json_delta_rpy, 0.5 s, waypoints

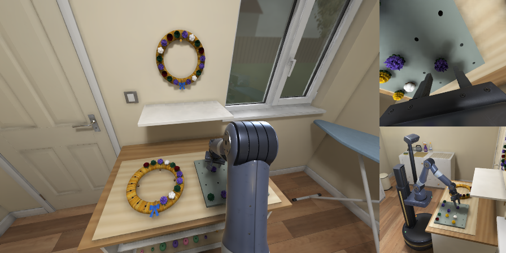R 559 -110 88, 31 -13 -94, 40 92 0, 54. Base. Head -10 30. Camera 30 137 691, 85 -15 -50, -17 -98 0

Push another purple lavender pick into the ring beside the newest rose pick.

{"arm": {"position": {"x": 0.4, "y": 0.1, "z": -31.8}, "grip": 0.41}, "base": {"forward": 0.0, "left": 0.2, "turn_left": 0.0}}
